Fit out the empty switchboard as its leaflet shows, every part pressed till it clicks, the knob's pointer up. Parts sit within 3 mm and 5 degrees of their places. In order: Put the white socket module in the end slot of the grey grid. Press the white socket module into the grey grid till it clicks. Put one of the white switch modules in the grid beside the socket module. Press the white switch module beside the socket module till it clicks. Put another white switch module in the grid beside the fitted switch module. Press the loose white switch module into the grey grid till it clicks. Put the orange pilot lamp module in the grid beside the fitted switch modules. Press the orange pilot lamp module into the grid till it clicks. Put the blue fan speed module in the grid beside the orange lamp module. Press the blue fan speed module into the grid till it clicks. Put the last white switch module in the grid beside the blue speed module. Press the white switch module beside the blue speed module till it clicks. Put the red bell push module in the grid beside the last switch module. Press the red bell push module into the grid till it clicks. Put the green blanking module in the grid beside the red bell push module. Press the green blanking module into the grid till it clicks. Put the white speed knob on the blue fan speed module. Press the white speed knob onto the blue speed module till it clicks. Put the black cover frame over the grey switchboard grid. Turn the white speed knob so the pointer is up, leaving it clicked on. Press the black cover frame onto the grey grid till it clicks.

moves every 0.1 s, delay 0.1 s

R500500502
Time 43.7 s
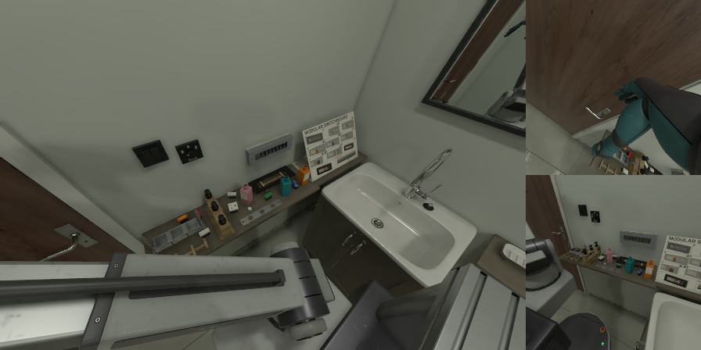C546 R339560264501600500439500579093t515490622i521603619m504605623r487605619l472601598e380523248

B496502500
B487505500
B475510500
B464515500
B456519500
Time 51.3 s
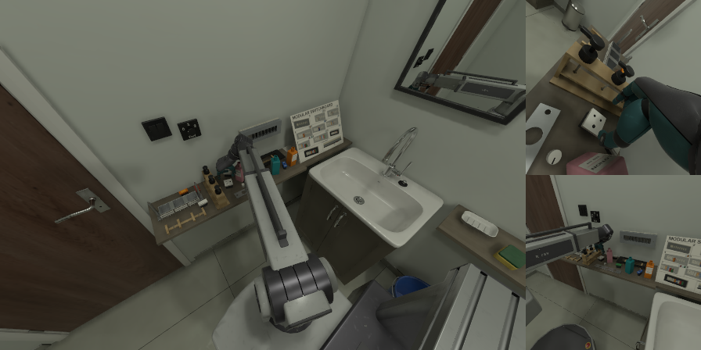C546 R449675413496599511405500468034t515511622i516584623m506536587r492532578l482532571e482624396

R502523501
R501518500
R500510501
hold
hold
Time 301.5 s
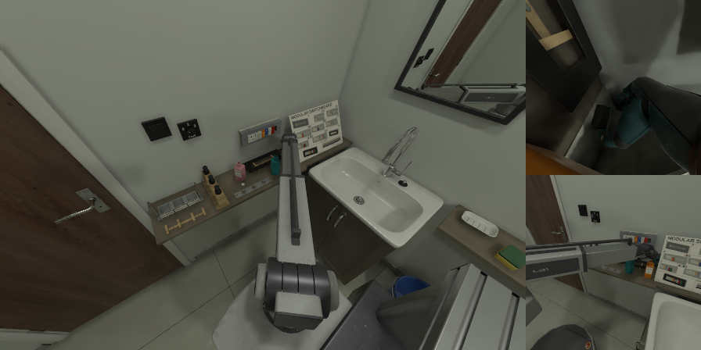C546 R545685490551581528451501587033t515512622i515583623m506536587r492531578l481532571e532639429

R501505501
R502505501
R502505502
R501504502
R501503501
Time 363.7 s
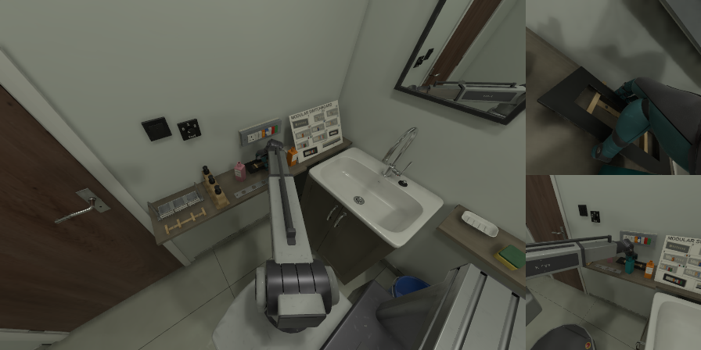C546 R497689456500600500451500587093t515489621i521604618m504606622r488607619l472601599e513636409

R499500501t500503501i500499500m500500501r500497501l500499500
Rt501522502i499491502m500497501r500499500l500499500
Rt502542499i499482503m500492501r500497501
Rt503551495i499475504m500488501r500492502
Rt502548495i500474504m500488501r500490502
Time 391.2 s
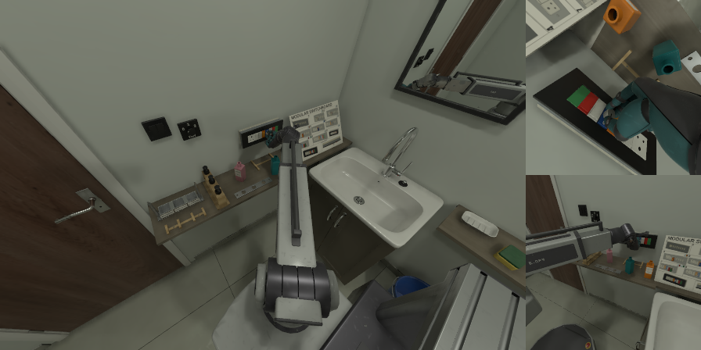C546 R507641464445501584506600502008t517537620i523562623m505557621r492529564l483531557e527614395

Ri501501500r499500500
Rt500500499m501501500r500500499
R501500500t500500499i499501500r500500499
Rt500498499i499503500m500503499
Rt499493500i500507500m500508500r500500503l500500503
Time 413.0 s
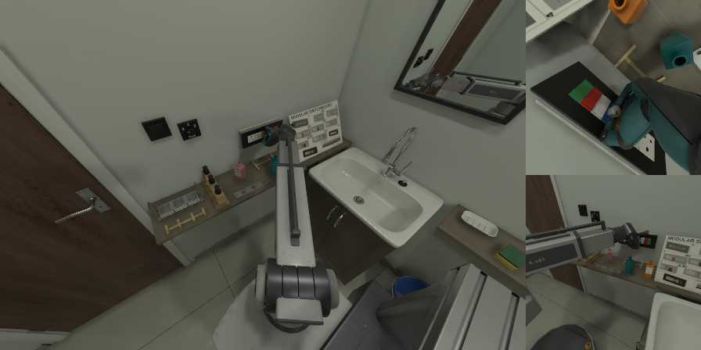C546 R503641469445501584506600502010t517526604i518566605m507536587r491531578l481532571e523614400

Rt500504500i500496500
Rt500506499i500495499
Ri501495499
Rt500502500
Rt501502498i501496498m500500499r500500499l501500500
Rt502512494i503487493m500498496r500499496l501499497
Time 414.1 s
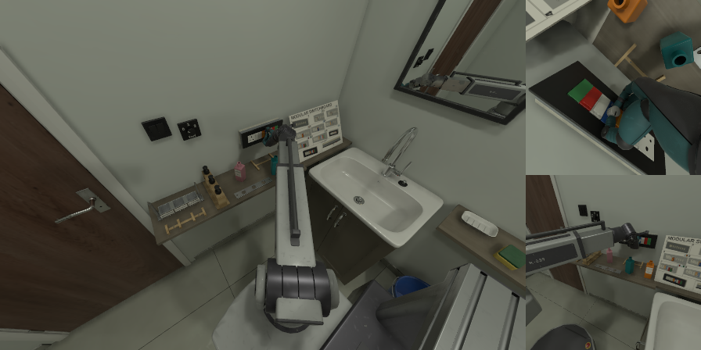C546 R503641469445501584506600503000t518532604i519560603m507534581r492530574l483531565e523614400

Rm500499496r500499496l501499496
Rm500499496r500499496l501500496
Ri505478483m500499496r500499496
Rt502525482m500499496r500499496l500500498
hold
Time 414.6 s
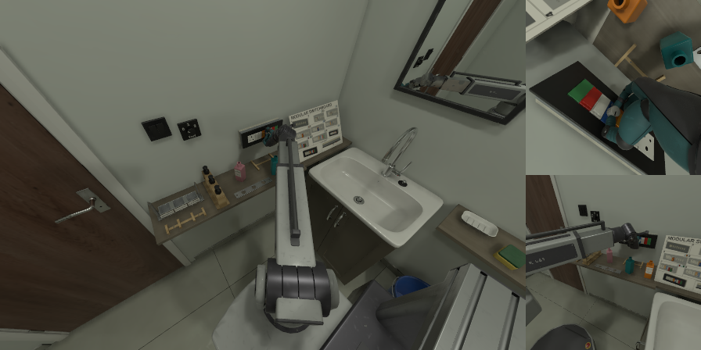C546 R503641469445501584505600503000t518532605i519560604m507532574r492528568l483530559e523614400

Rm500500497r500500497l500501498
hold
R500502501
R502502499m500501498r500501498
R503501497
R504501496
hold
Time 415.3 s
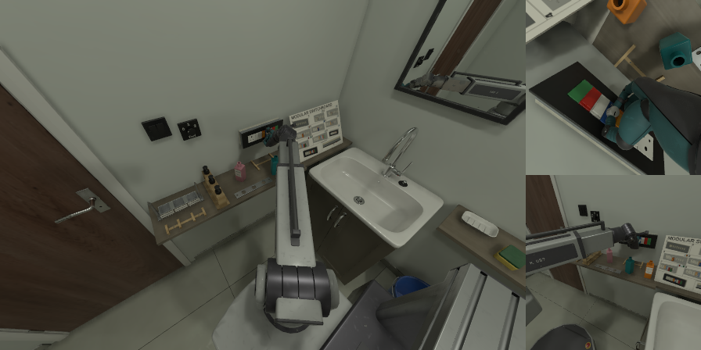C546 R504641468445501584506600503000t518533606i519560604m507533570r492529564l483531556e524614398

R503501496t502525479r500500498
hold
hold
R504501494
R506501492
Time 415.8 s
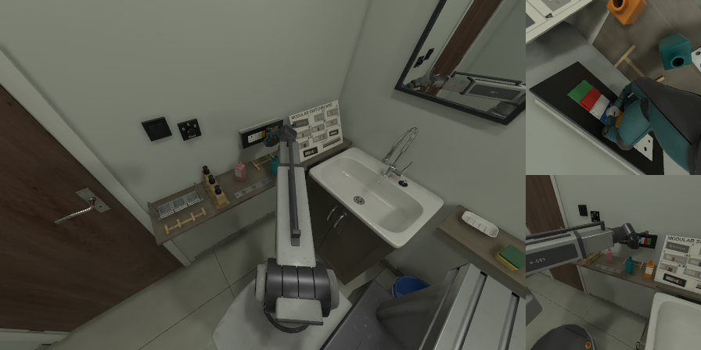C546 R504641467445501584506600503000t518533606i519560605m507533570r492529564l483531556e524614398

hold
hold
hold
hold
R502501498
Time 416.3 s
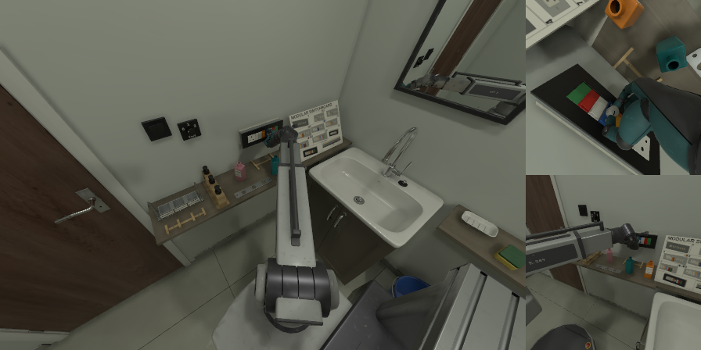C546 R505641466445501584506600503000t518533606i519561605m507533570r492529564l483531556e525614397

R502501498499500500500
R501501499497500503500
R500501501495500506500
R499501501494500508500
R499501501493500510500
R500501501494500508500
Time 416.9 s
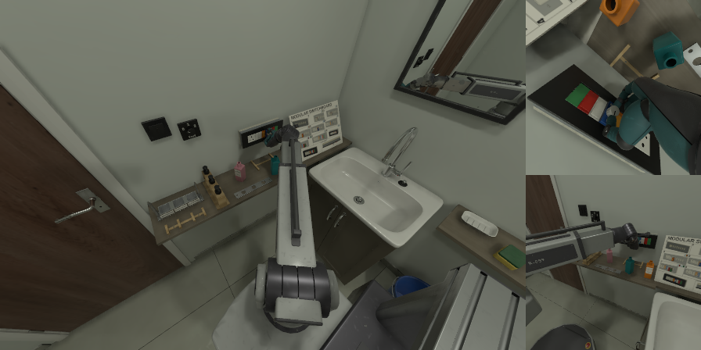C546 R505641466445501583498600498000t517534605i519561605m507533570r492529564l483531556e526614399

hold
hold
R499502500
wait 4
R499503500502500495500
R499503500505500491500
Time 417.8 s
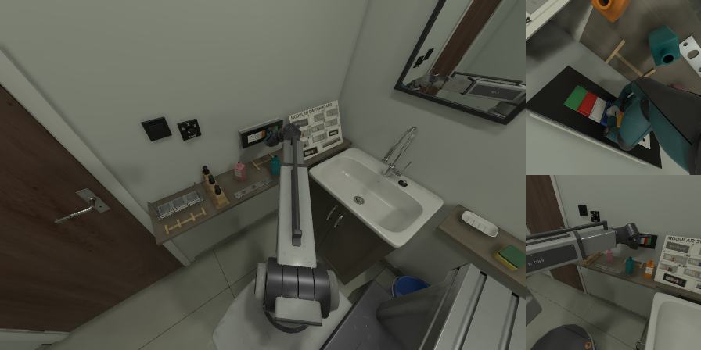C546 R505641466445501583491599493000t516534605i519561605m507533570r492529564l483531556e528614400

R500503499504500493500
R501503498
R503503497
R503502496
R503502496
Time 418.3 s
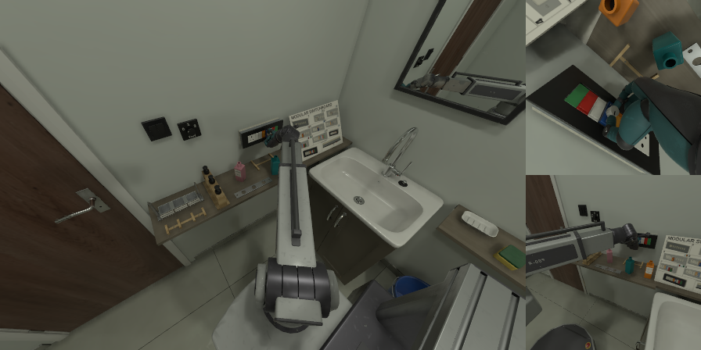C546 R505641466445501583499600499000t517533606i519561605m507533570r492529564l483531556e527614398

hold
hold
hold
hold
R499504500503500502500
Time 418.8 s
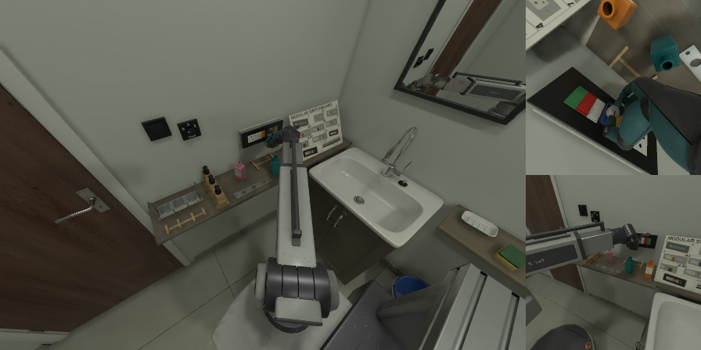C546 R506641465445500584499600499000t517534606i519561605m507533570r492529564l483531556e527614397

R499506501507500505500
R499507501509500506500
R499507502509500506500
R499507501509500506500
R499507502507500505500t504524479i505478483
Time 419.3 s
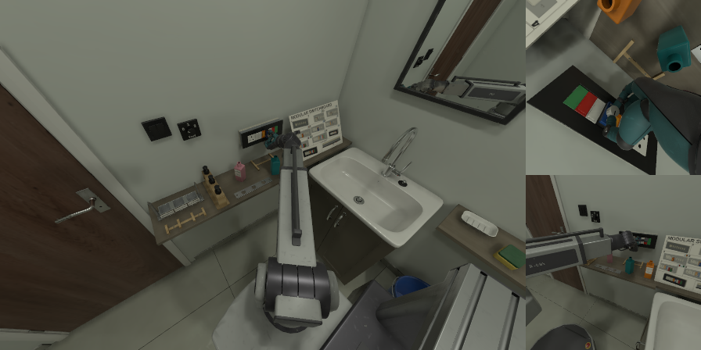C546 R506642465446485583491599512000t517534606i519561605m507533570r492529564l483531556e528621394

R499505501504500503500
hold
hold
R500503502
hold
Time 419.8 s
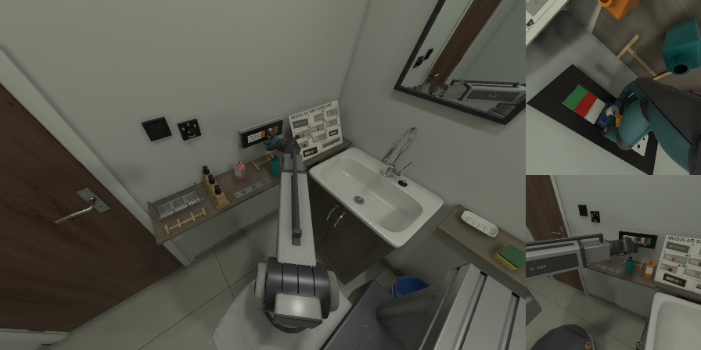C546 R505643465447476581486597519000t518533606i518561605m507533570r492529564l483531556e529626393

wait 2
R499501502495500497500
R499499502491500495500
R500497501489500493500
R500496501490500493500
R500497501492500492500
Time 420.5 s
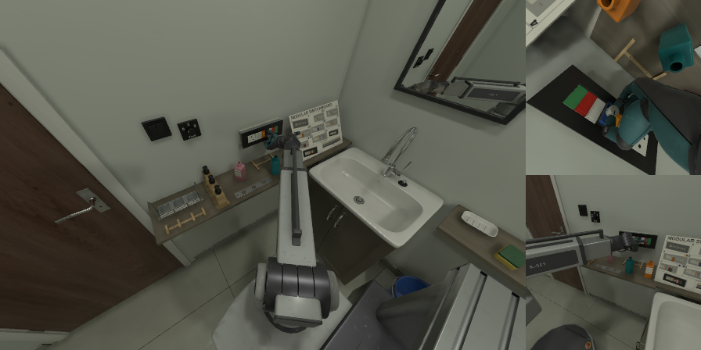C546 R506642465446487583493599510000t518534606i518561605m507533570r492529564l483531556e528620394

R499497501494500491500
R498499502497500492500
R497500504
R496501505
R496501507
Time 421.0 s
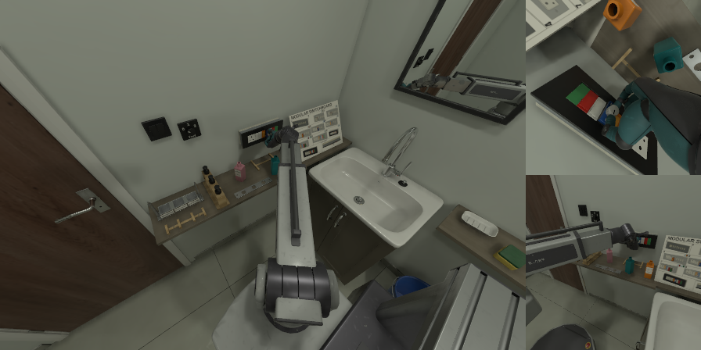C546 R505641465445501583505600503000t519534605i518561605m507533570r492529564l483531556e525614396

R495502507
R495502508
R495502508
R496501507500500500500
hold
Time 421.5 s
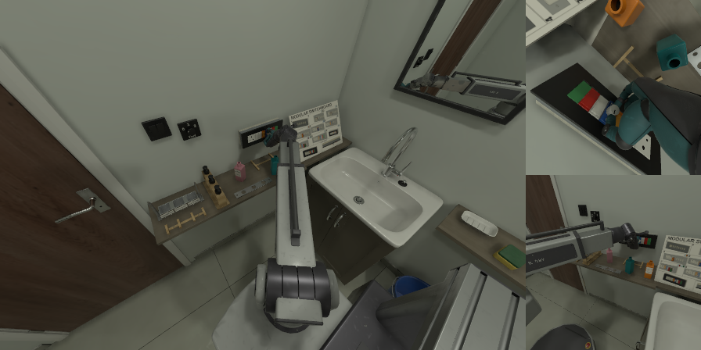C546 R504641467445501584505600502000t519534605i518561604m507533570r492529564l483531556e524614398

hold
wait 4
R497501505
R496501506
R495501508
R494501509
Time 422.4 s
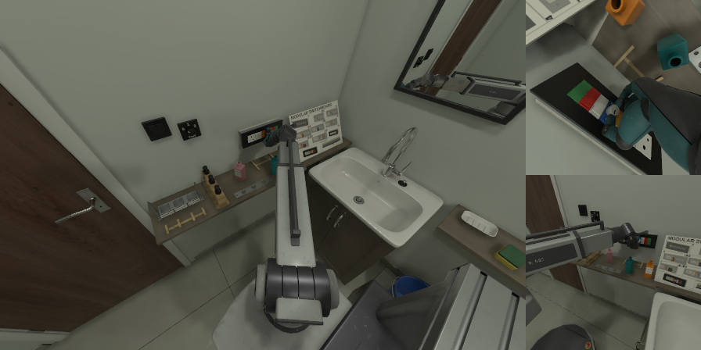C546 R503641468445501584506600503000t519534605i518561604m507533570r492529564l483531556e523614399

R494501510t501524479i505478485
R494501510t502523483i506477482
hold
hold
hold
hold
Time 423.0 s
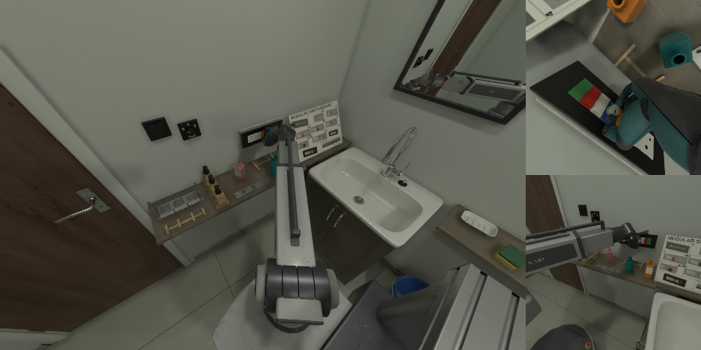C546 R503641469445501584505600503000t519534604i519561604m507533570r492529564l483531556e523614400

R495501509
R493501511
R493501511
R493500512
R493500512
hold
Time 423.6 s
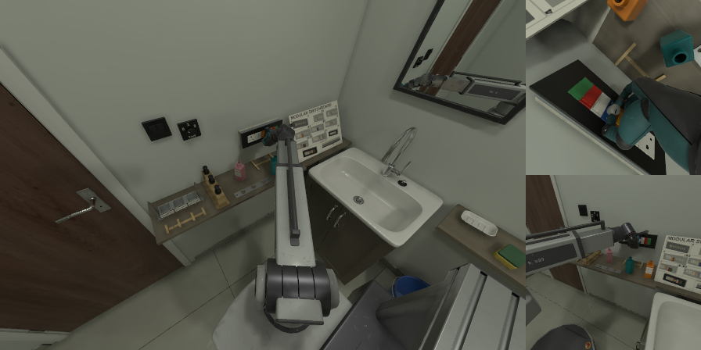C546 R504641469446501584505600503000t519534603i519562603m507533570r492529564l483531556e524614401

Rt502522486
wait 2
R496500508
R498500504
R500500501
R502500499
R502500498
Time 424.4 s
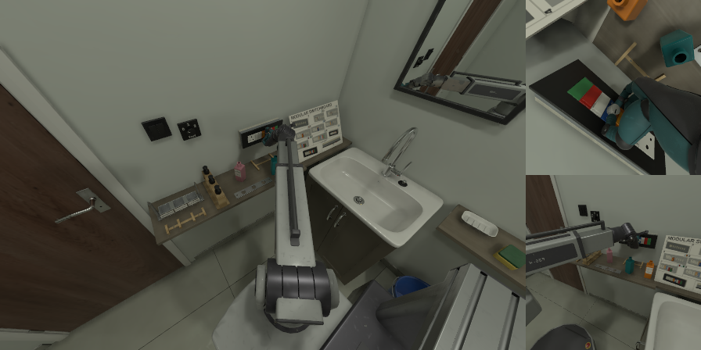C546 R502641469445500584505600503000t519534604i519562603m507533570r492529564l483531556e522614400

R503500497t502523483
hold
hold
hold
hold
hold
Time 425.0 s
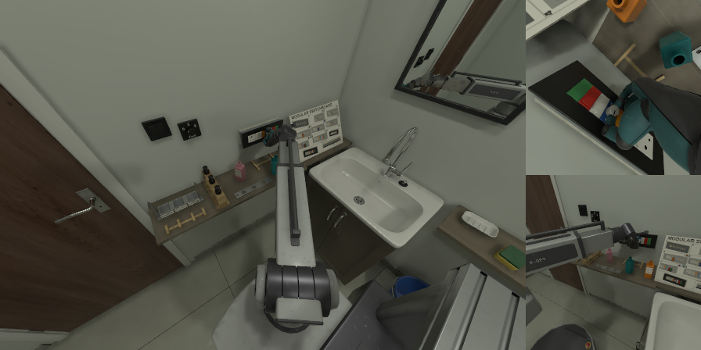C546 R503641468445500584505600503000t519534605i519561604m507533570r492529564l483531556e524614398

R501500498499506499500
R500500498499512499500
R499500498499514500500
R498500498500514500500t502524481
R499500498500515500500
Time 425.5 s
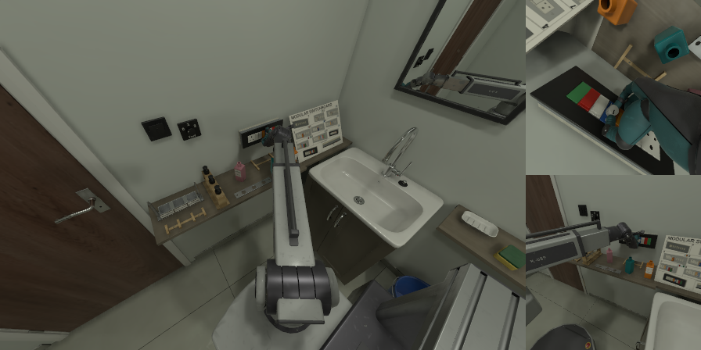C546 R503641468459501591506600502000t519534605i519561604m507533570r492529564l483531556e519614396

R498500498499514500500
R499500498499509500500
R499500498
hold
hold
